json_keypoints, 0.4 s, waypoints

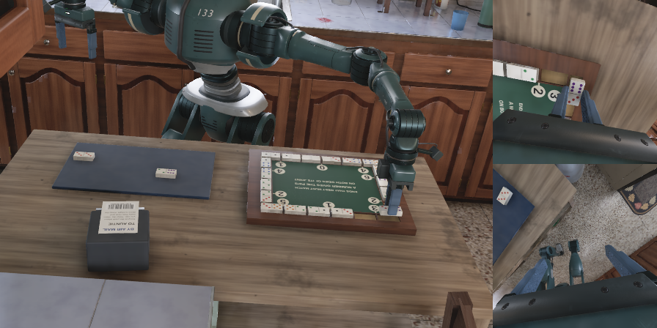R 364 -203 1063, 0 0 -100, 0 -100 0, 110. L 290 742 901, 4 4 -100, 84 54 5, 24. Base. Camera 1454 1059 1647, -74 -46 -50, -56 83 7
{"right": {"points": [363.9, -202.8, 1182.6, 363.9, -137.7, 1062.7, 363.9, -267.7, 1062.6]}, "left": {"points": [285.3, 737.7, 1020.9, 308.2, 754.3, 902.2, 271.4, 730.6, 899.9]}, "base": [0.0, 0.0, 0.000]}

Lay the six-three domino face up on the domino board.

{"right": {"points": [363.7, -202.8, 1183.1, 363.7, -137.7, 1063.1, 363.7, -267.7, 1063.0]}, "left": {"points": [285.3, 736.9, 1007.4, 304.7, 751.0, 888.6, 275.4, 732.2, 886.7]}}
